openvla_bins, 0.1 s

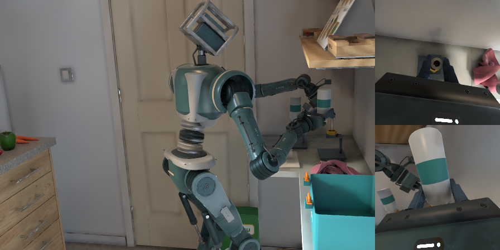R 601 -64 1804, 77 -43 48, 59 16 -79, 55. L 685 -49 1952, 65 76 -3, -34 25 -91, 28. Base. Camera 675, -6 -97 -24

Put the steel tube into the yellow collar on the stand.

128 128 128 128 128 128 120 128 133 130 128 128 128 55 128 128 128
